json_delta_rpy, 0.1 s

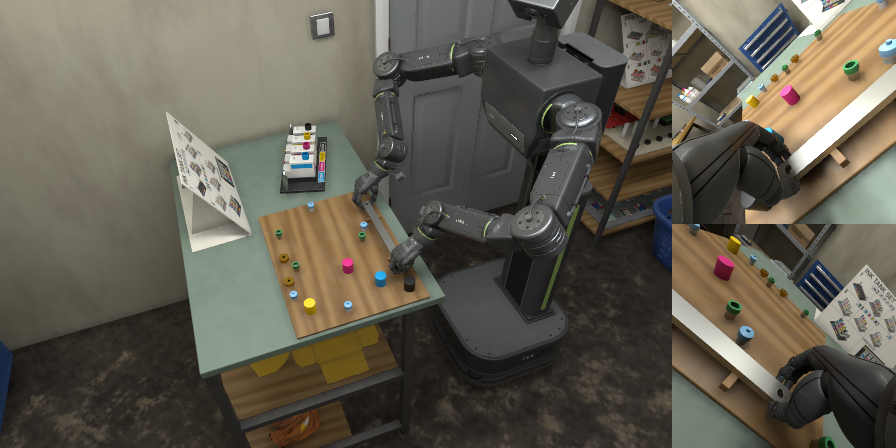R 489 -144 34, 0 0 -100, 100 -1 0, 19, tips 13 24 104, 21 55 105, 6 55 104, -9 34 52, -18 33 47. L 490 149 34, 0 0 -100, -100 0 0, 19, tips 12 -23 104, 19 -54 105, 5 -54 105, -8 -34 51, -17 -33 46. Base. Camera 894 1025 1127, -18 -70 -69, -95 31 -7

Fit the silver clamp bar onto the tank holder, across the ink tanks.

{"right": {"position": {"x": 0.1, "y": 0.1, "z": 9.0}, "grip": 0.05}, "left": {"position": {"x": -0.7, "y": -0.4, "z": 8.0}, "grip": 0.05, "ring": {"ring_x": 0.1, "ring_y": 0.1, "ring_z": -1.7}, "little": {"little_x": 0.0, "little_y": 0.0, "little_z": -1.1}}}
